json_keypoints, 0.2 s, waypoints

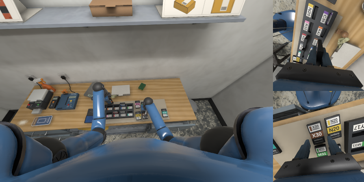R 410 -105 69, 0 4 -100, 4 100 4, 58. L 485 227 190, -1 -9 -100, 98 19 -3, 18. Base. Camera 101 -3 947, 54 -3 -84, -6 -100 0
{"right": {"points": [410.7, -109.8, 188.9, 408.8, -144.1, 67.4, 411.7, -65.8, 70.6]}, "left": {"points": [486.3, 237.9, 309.4, 504.2, 230.3, 189.4, 466.7, 222.9, 190.4]}, "base": [0.0, 0.0, 0.000]}

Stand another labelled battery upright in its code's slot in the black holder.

{"right": {"points": [411.1, -108.1, 182.7, 412.9, -146.7, 62.5, 409.6, -68.3, 62.9]}, "left": {"points": [496.0, 251.4, 290.6, 513.4, 254.2, 170.7, 478.9, 253.2, 170.6]}, "base": [0.1, -0.1, 0.000]}
